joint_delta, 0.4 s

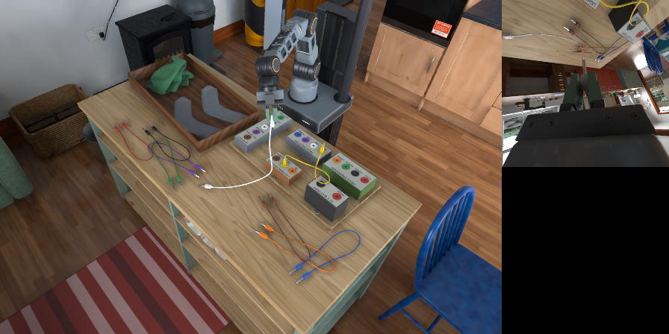R joints -16 19 79 23 58 -30, 572 215 315, 30 43 -85, -64 75 15, 13. Torso joints 478. Base. Camera 1367 851 1171, -49 -46 -74, -69 72 1

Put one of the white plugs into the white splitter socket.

R450362784593325347487
